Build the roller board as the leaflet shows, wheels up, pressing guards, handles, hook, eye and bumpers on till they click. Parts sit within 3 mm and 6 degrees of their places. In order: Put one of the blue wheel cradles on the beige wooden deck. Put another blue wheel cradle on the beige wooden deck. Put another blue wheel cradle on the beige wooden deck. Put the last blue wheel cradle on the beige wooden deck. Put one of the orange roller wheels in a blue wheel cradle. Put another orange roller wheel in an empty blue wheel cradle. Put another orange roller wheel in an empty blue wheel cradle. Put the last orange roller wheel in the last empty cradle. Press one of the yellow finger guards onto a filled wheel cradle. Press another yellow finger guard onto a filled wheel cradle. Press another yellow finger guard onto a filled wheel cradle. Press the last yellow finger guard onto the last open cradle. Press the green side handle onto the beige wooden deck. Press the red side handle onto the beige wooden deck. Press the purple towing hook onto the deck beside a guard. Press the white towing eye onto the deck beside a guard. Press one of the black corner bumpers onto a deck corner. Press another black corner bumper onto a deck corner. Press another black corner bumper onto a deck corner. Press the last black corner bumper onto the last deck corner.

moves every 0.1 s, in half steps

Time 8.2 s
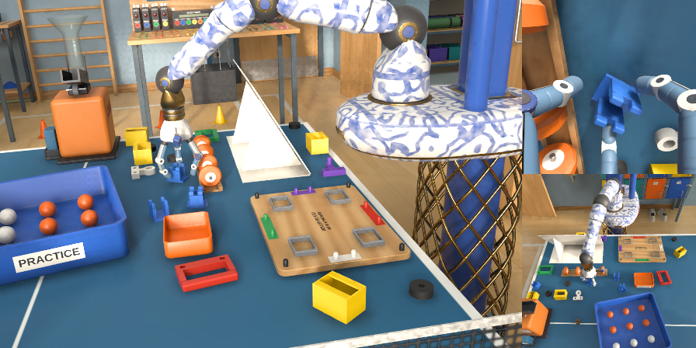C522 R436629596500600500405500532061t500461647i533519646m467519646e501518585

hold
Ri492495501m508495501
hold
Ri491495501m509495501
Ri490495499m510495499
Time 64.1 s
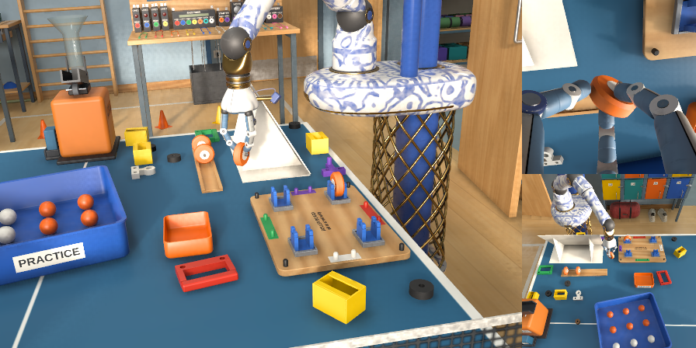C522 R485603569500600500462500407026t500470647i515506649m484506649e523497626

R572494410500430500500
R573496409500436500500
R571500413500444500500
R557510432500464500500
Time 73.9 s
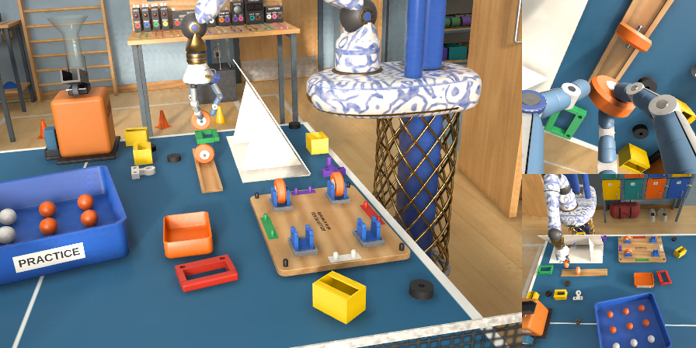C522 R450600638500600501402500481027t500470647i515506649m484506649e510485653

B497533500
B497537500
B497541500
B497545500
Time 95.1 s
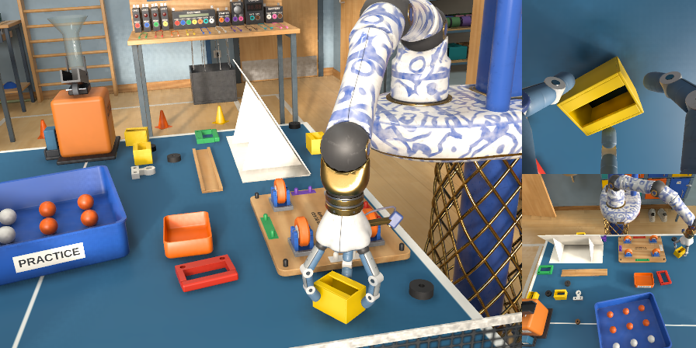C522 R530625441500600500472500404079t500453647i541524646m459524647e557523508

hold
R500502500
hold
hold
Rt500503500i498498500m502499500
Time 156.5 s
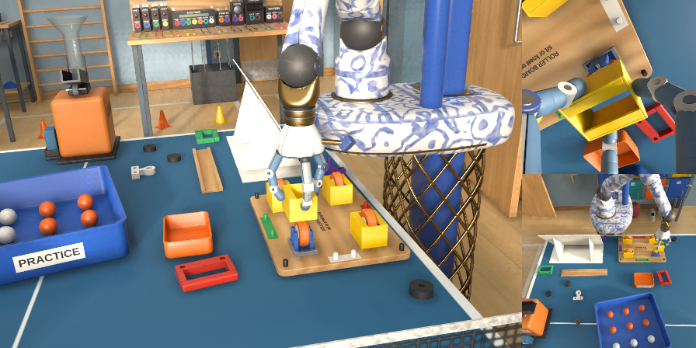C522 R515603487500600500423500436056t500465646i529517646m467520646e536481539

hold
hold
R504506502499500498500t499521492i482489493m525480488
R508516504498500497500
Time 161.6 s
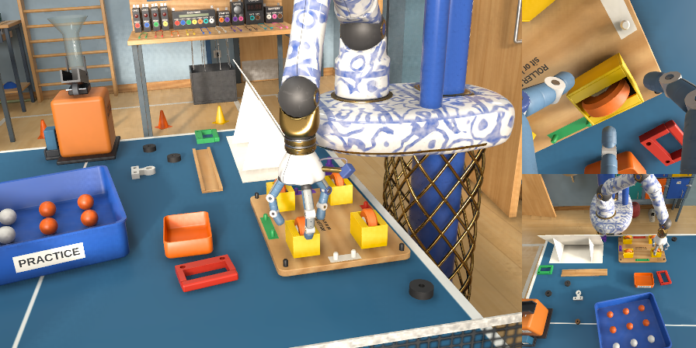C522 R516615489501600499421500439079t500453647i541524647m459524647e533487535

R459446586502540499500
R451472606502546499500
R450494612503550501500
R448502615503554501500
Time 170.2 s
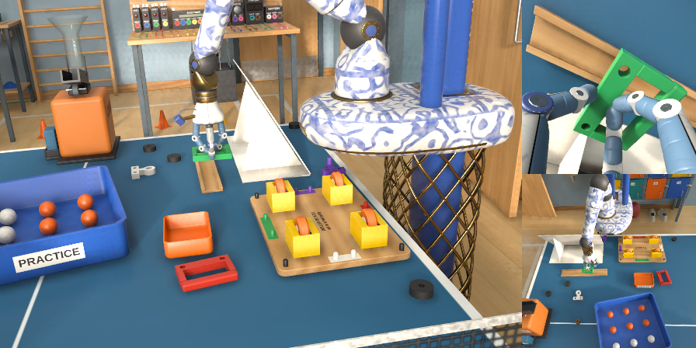C522 R458619601500600501484499599013t500478645i505510642m495510641e497485583

R538492389499432498500
R540492388499432498500
R543492389499434498500
R545494392499436498500
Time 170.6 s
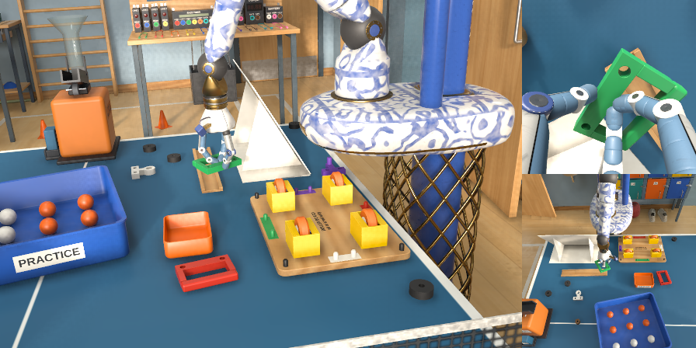C522 R467617577500600501438499579013t500478645i505510642m495510641e504481572

R546492391499436498500
R548492392499438498500
R549492394499442498500
R549494394497444499500
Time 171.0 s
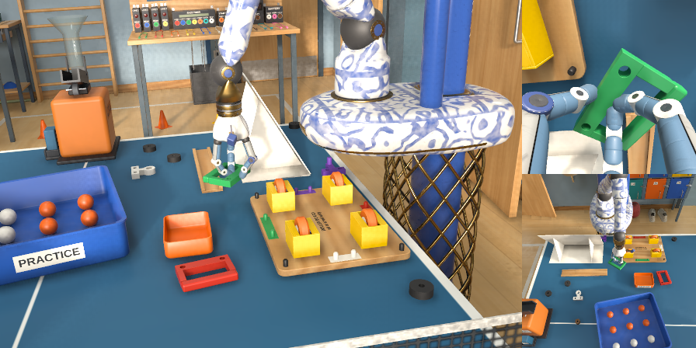C522 R479616551500600501407500537013t500478645i505510642m495510641e512479561

R550492393497446499500
R550492393500450500500
R550494393500454500500
R550498393499456498500
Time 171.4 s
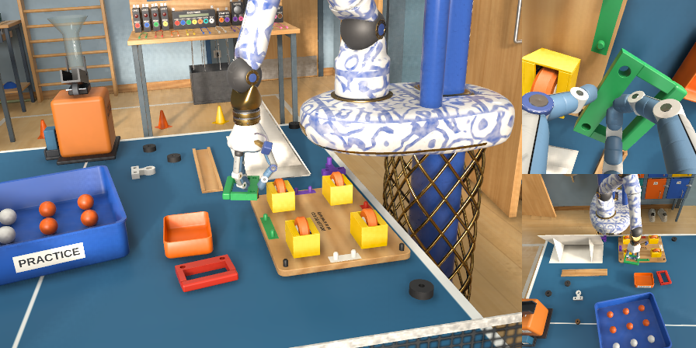C522 R490614528500600501400500500013t500478645i505510642m495510641e520480551

R544504409499466498500
R533514431498480501500
R521516459498492501500
R508510483
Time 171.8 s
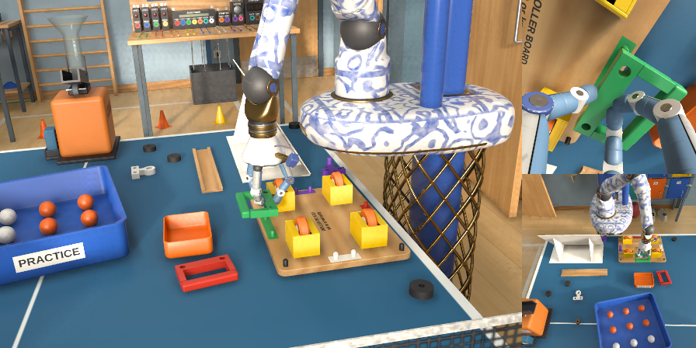C522 R497616514500600500401500483013t500478645i505510642m495510641e525483543

R501502497
hold
hold
hold
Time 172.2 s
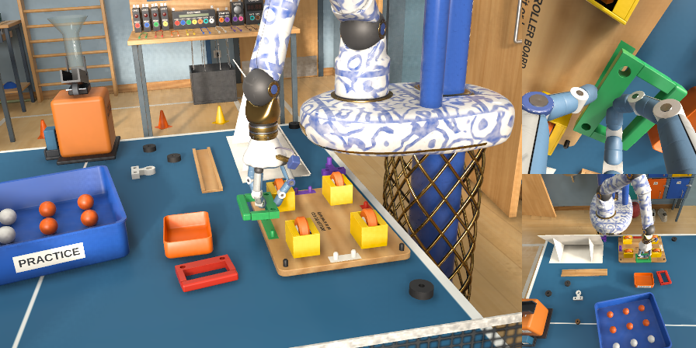C522 R498617512500600500401500483013t500478645i505510642m495510641e525484543

R496512498501498497500
R494526495502498496500
R495534496502498496500
R499532498502498496500
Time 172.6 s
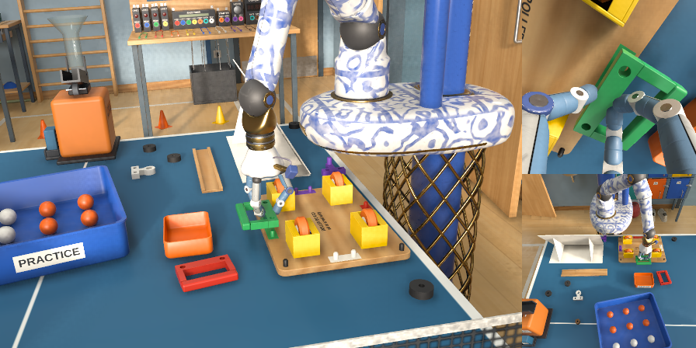C522 R497623512503600502402503481013t500478645i505510642m495510641e522488541

R500528500
R500526500
R500522500
R501518502
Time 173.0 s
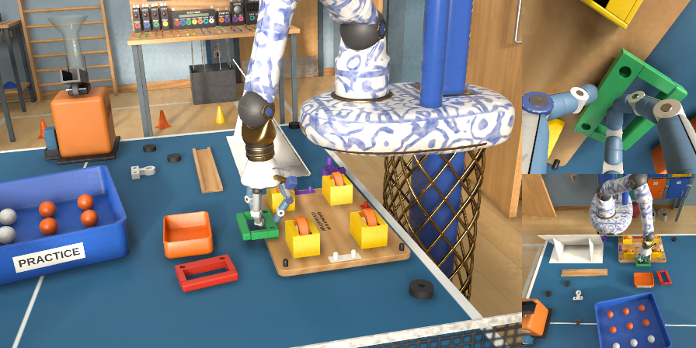C522 R497628512503600502402504481014t500479645i505510642m495510641e519492538

Rm527477471
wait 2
R500506500
R500510500
R500514500
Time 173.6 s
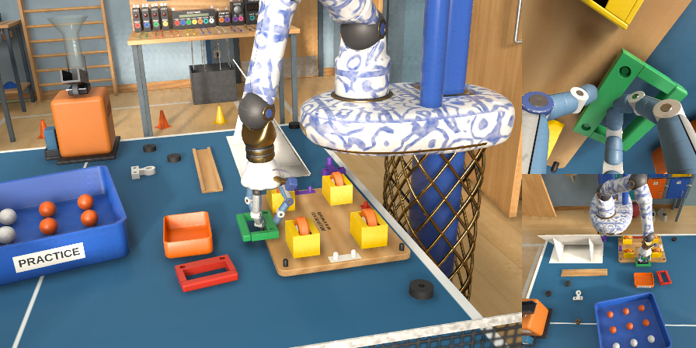C522 R497629512503600502402504481013t500479645i505510642m495510641e519493538

R500518500
R500522500
R500528500m526477472
R501530502
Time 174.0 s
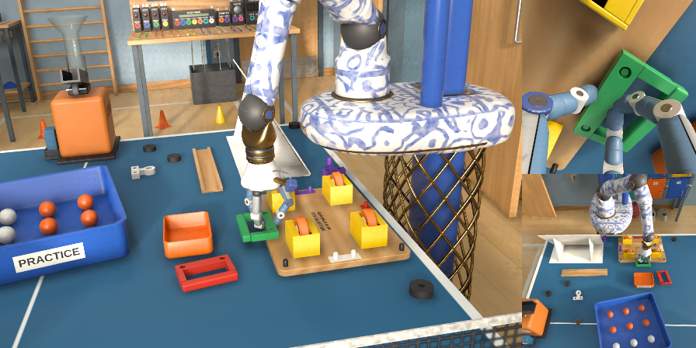C522 R497629512503600502402504481013t500479645i505510641m495510641e519494538

R501534502i473477471
R500500500m526477473
Rt500533480
Rm526477472
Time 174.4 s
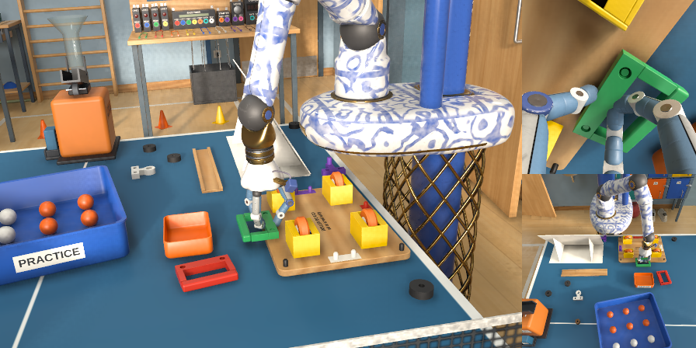C522 R497629512504600502402504481013t500479644i505510642m495510641e519494538

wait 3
R501500502
R501498502
hold
hold
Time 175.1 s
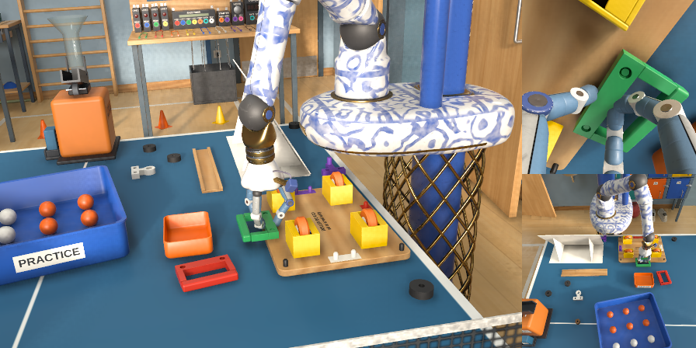C522 R497629512503600502402504481014t500479644i505511642m496511641e519493538

Rt500518491i484487487m515487488
Rt500499500i499500500m501500500
Ri501500500m499500500
Rt500499500i501500500m499500500
Rt500499499i501500499m499500499
Rt500498500i501500500m498500500
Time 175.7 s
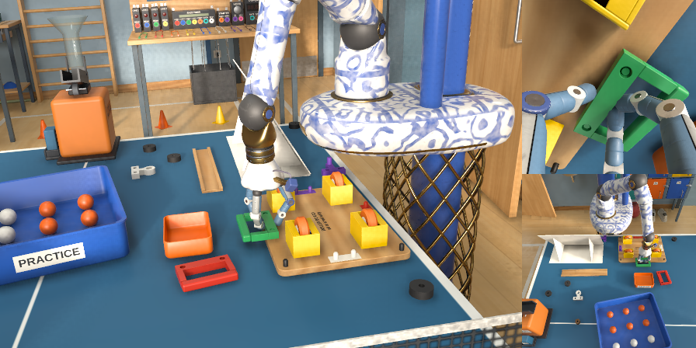C522 R497629512503600502402504481019t500476645i507512643m494512642e519493538

Rt500490501i514504502m486504502
Rt500488502i520507503m480508504
Rt500492501i521505503m479505504
Rt500498501i511502502m488502503
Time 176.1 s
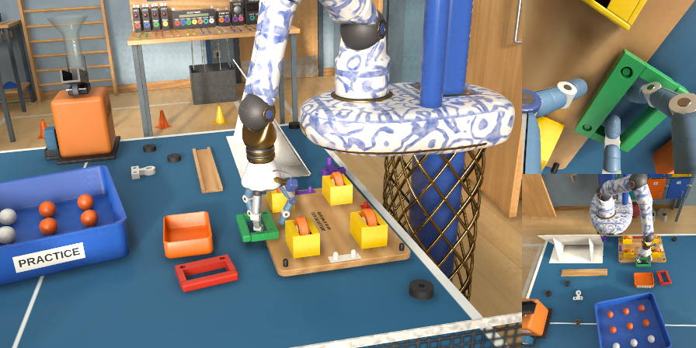C522 R497629512503600502402504481047t500465646i524517645m476518645e519493538

Ri507500501m495499501
Ri507500501
R501484497500504500500i508500502
R499456496500510500500m497499501
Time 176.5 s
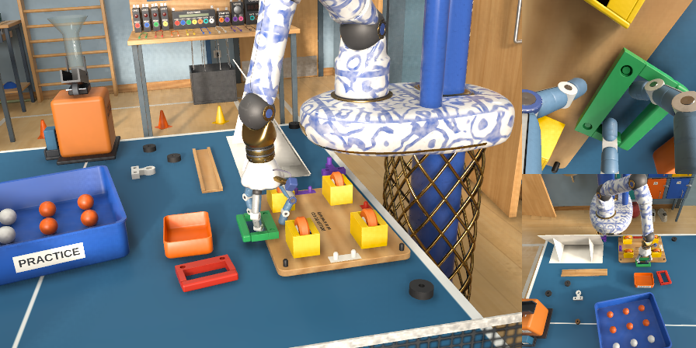C522 R497628512503600502402504482051t500466647i528517646m472517646e519492538

R497432478501524502500i505500501m499500500
R492424450501544502500i499500500
R488442419501562502500
R484476399502572503500i497500499
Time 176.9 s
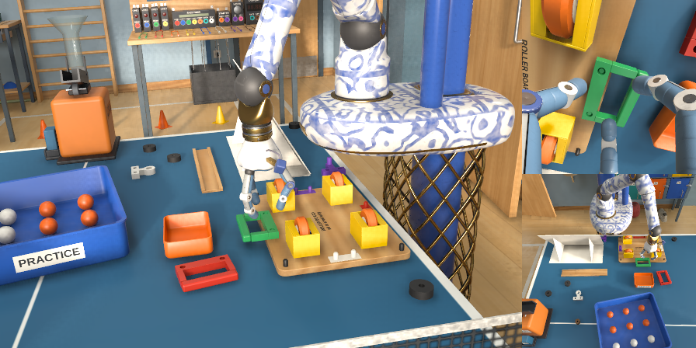C522 R496615504503600501400503505054t500466647i532517647m471517646e528487538

R479506388502576503500
R473520390501578504500i499500500
R451526410498578504500
R424530438498578504500
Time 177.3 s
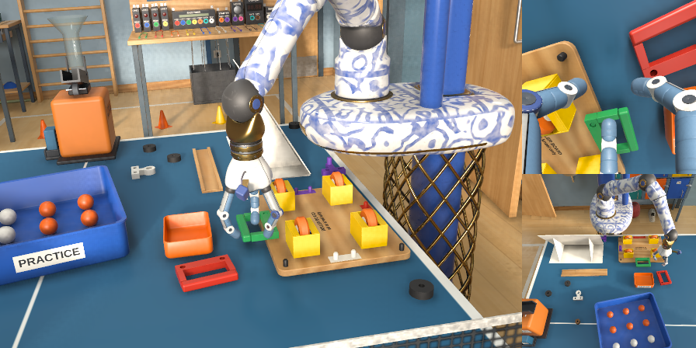C522 R490616479502600501423500564052t500466647i530517647m471517646e532502525

R401530476498574504500
R388526513498568504500
R399526533498552504500
R427532531498532504500
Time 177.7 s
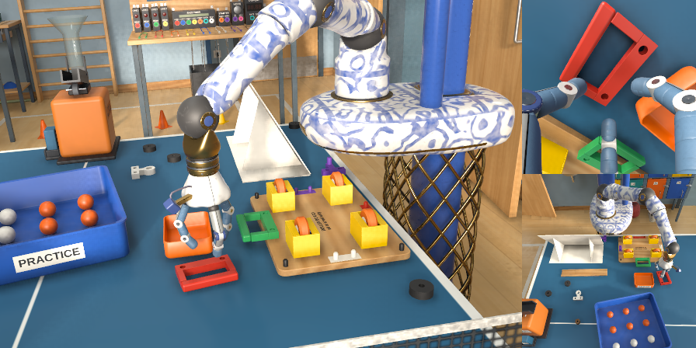C522 R471621478501600501458500591052t500466647i530517647m471517646e521518524

R458528519498514501500
R481514508
hold
hold
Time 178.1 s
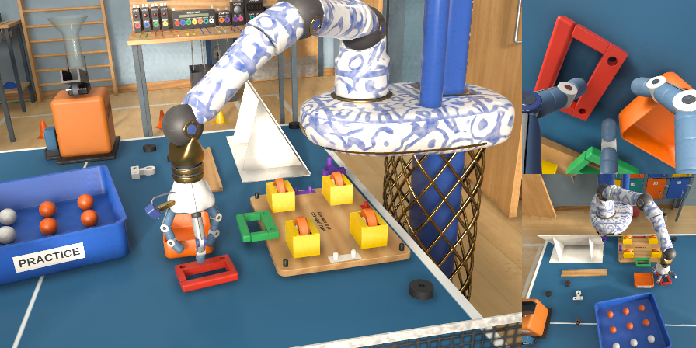C522 R463626481501600500467500595052t500466647i530517647m471517646e517522525

hold
R508510494
R514520488501498502500
R510524490
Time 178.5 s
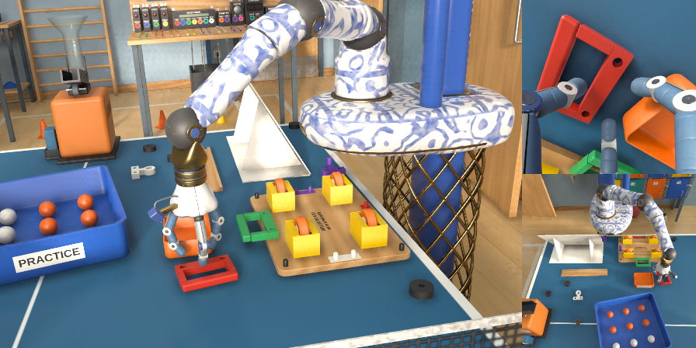C522 R464627480500600500467500594052t500466647i530517647m471517646e518523524

R503520498
R501516502
R500514500
hold
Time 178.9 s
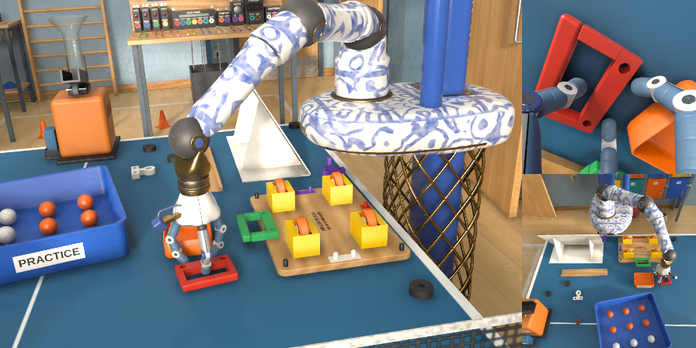C522 R465631479500600501466499594052t500466647i530517647m471517646e518526524

hold
hold
hold
Rt500505500i495497500m504498500
hold
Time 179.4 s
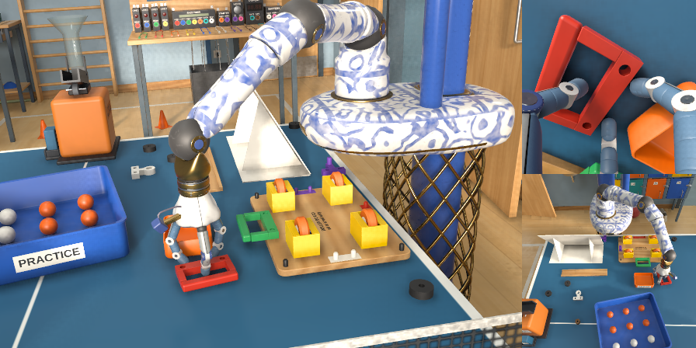C522 R465632479500600500466499594048t500469647i528516647m472516646e518526524

Rt500505500i495497500m504498500
Rt500505500i495497500m504498500
Rt500505500i495497500m504498500
Rt500505500i495497500m504498500
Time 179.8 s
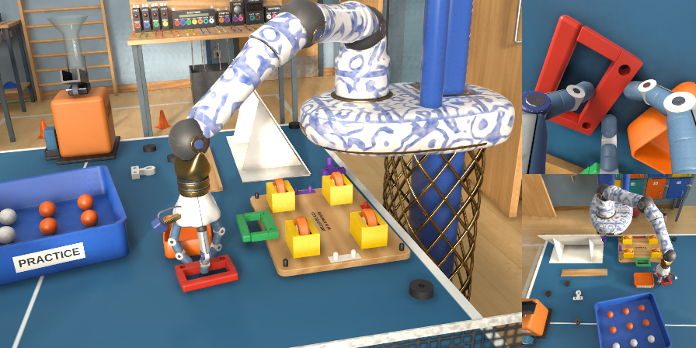C522 R465632479500600500466499594035t500475647i522512647m477514646e518526524

Rt500505500i495497500m504498500
Rt500501500i495497500m504498501
Ri494497499m504497500
Ri494496499m504497500
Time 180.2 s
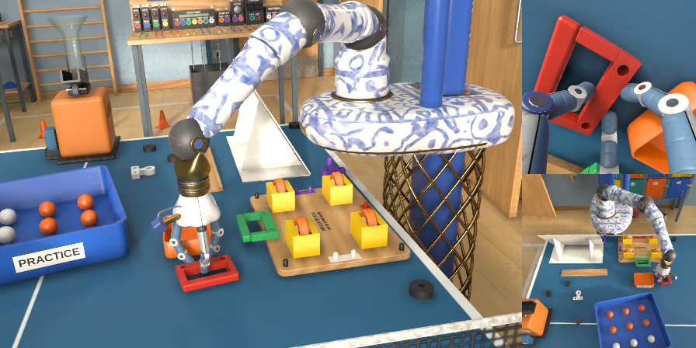C522 R465632479500600500466499594029t500475647i518511647m481511647e518526524

Ri496497499m505496499
Ri499499499m505497499
Rm505497499
hold
Rm505496500
hold
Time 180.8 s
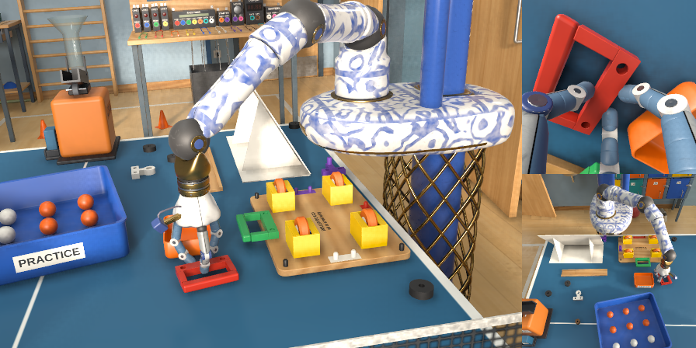C522 R465632479500600500466499594026t500475647i516510647m485510647e518526524

Rm506496499
Rm507495499
hold
Rm507494498
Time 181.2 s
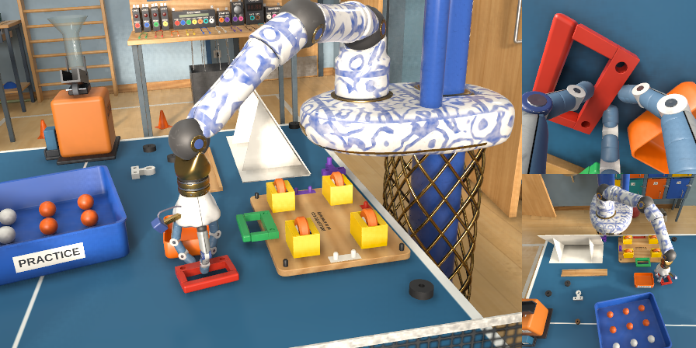C522 R465632479500600500466499594024t500474647i516510647m488509649e518526524

Rm508493498
Rt500510497i492494496m512491493
Rt500524488i475485483m528482477
Rt500536478i464479468m538475458
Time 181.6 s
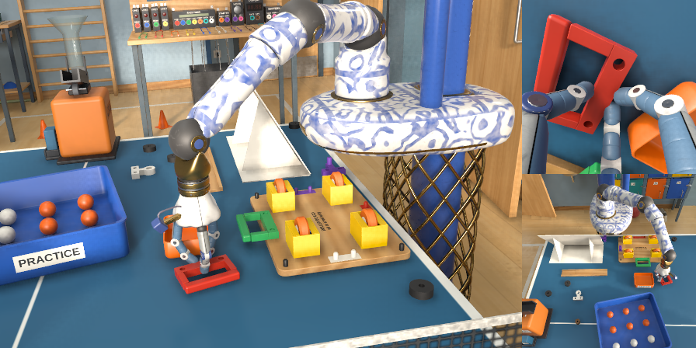C522 R465632479500600500466499594018t500474647i512507645m493508648e518526524

R499486503500498500500t500538475i467479468m535473458
R500462507500494500500i469479469m532473461
R501438516500486500500i468479468m531473462
R503424529500474500500t500536477
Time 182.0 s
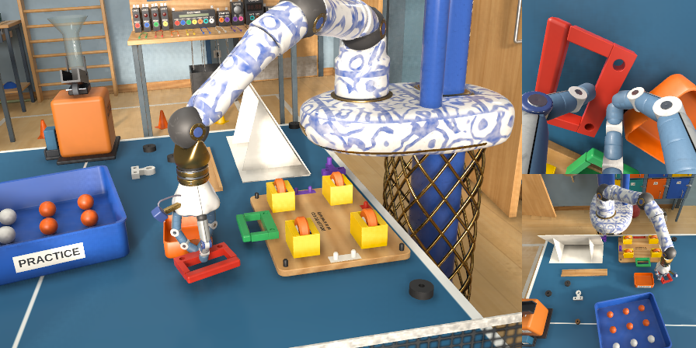C522 R465625481499600500462500592013t500477646i509507643m499508645e519519525

R502424542500466500500
R501428548502464499500m530472462
R501428550502464499500
R502428552502464499500
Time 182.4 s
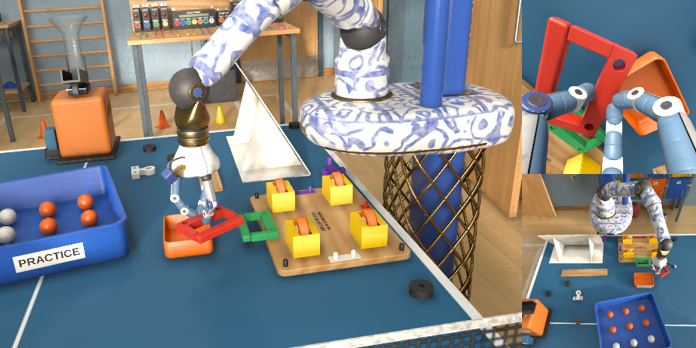C522 R465609490499600500439500580013t500477646i509507643m499508645e521502531

R503436554502470499500
R502454549502482499500m529471463
R502474535
R500490517502498499500
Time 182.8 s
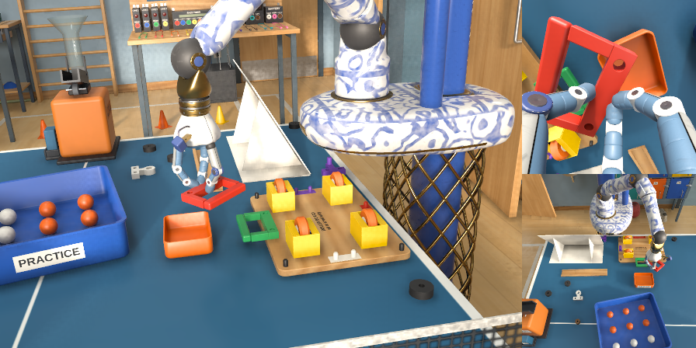C522 R466599499499600500428499570013t500477646i509507643m498508645e522491538

hold
hold
hold
Rt501537476m528470463 B498501500
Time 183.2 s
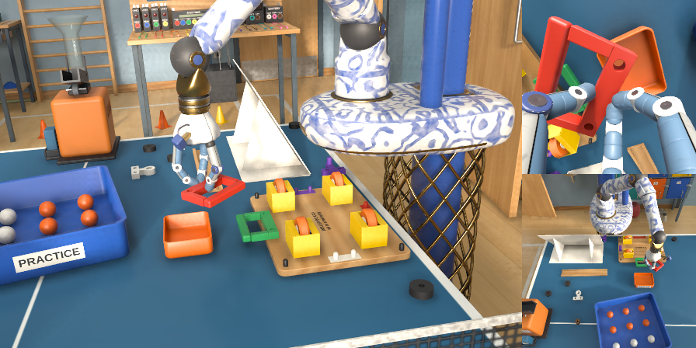C522 R465599500499600500428499570013t500477646i508507643m498508645e522491538

B494502500
B487505500
B479508500
Rt501537476m528469464 B472511500
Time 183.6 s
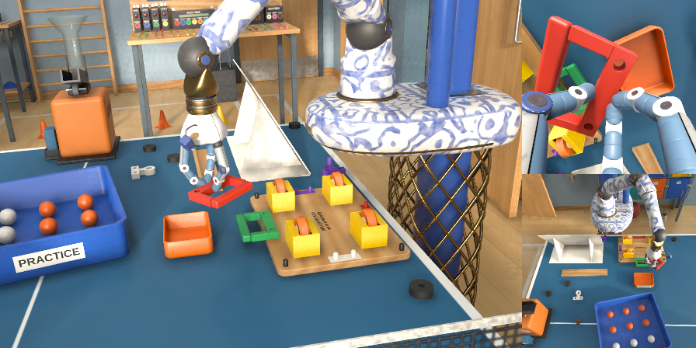C522 R471599499499600500428499570012t500476646i508507643m498508645e527491537

B466513501
B462515501
B458516501
B454517500
